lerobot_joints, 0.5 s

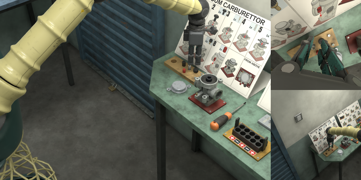R joints 128 -7 7 71 -1 -57 43, 912 -78 78, -1 0 -100, -53 -85 1, 24. Torso joints 511. Camera 176 -1190 1051, 29 70 -65, 90 -42 -5
{"j1.pos": 127.6, "j2.pos": -7.1, "j3.pos": 6.7, "j4.pos": 71.0, "j5.pos": -1.1, "j6.pos": -56.9, "j7.pos": 42.5, "grip.pos": 21, "t1.pos": 511.3}

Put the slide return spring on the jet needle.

{"j1.pos": 127.0, "j2.pos": -7.3, "j3.pos": 6.7, "j4.pos": 71.1, "j5.pos": -1.0, "j6.pos": -55.9, "j7.pos": 42.6, "grip.pos": 21, "t1.pos": 511.2}
